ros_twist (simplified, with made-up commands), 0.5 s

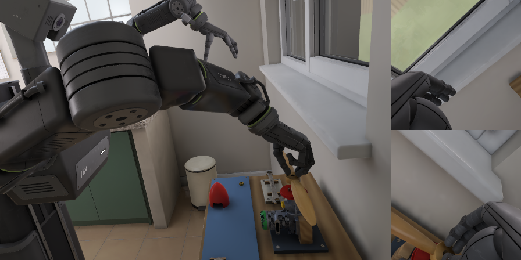R 591 -87 161, 0 0 -100, 98 -19 0, 7, tips 13 30 104, 19 50 105, 5 50 105, -9 34 55, -18 33 50. L 480 306 387, 0 0 -100, -100 0 0, 81, tips 13 10 103, 18 -89 104, 3 -90 105, -11 -90 102, -24 -88 86. Base. Camera 450 -599 448, -9 94 -31, 99 5 -15

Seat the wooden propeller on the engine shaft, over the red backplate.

right_twist: {linear: {x: -0.002, y: 0.001, z: -0.029}, angular: {x: 0.00, y: 0.00, z: 0.00}}
right_gripper: {position: 0.010}
right_thumb: {thumb_x: 0.000, thumb_y: 0.000, thumb_z: 0.000}
right_index: {index_x: 0.000, index_y: 0.000, index_z: 0.000}
right_middle: {middle_x: 0.000, middle_y: 0.000, middle_z: 0.000}
right_ring: {ring_x: 0.000, ring_y: 0.000, ring_z: 0.000}
right_little: {little_x: 0.000, little_y: 0.000, little_z: 0.000}
left_twist: {linear: {x: -0.001, y: 0.000, z: 0.001}, angular: {x: 0.00, y: 0.00, z: 0.00}}
left_gripper: {position: 0.081}
left_thumb: {thumb_x: 0.000, thumb_y: 0.000, thumb_z: 0.000}
left_index: {index_x: 0.000, index_y: 0.000, index_z: 0.000}
left_middle: {middle_x: 0.000, middle_y: 0.000, middle_z: 0.000}
left_ring: {ring_x: 0.000, ring_y: 0.000, ring_z: 0.000}
left_little: {little_x: 0.000, little_y: 0.000, little_z: 0.000}
cmd_vel: {linear: {x: 0.000, y: 0.000}, angular: {z: 0.000}}
